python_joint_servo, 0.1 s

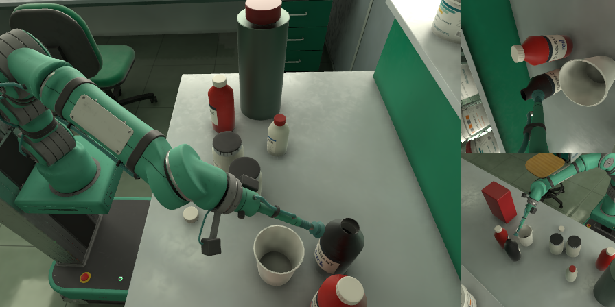R joints 32 17 17 73 39 39 -160, 801 -302 187, 80 1 -60, -60 7 -80, 0. Torso joints 437. Camera 668 -566 746, -7 63 -77, 100 5 -5
arm.servo_j([0.550, 0.303, 0.301, 1.275, 0.682, 0.689, -2.797])
arm.gripper.move(0.000)
torso.move(0.437)

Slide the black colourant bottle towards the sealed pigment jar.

arm.servo_j([0.537, 0.345, 0.303, 1.240, 0.694, 0.668, -2.793])
